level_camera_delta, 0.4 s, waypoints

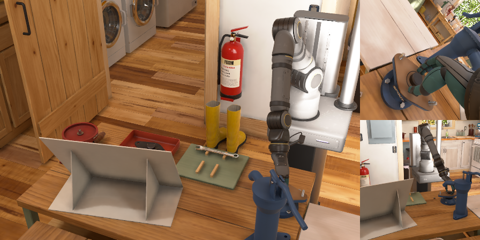R 310 956 1110, 4 100 1, -11 1 -99, 44, tips 12 11 105, 18 67 106, 4 69 105. Base. Camera 1035, -1 53 85, 100 2 0

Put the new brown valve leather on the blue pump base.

R501476491497492505512t500492500i500508500m500508500 B500500500
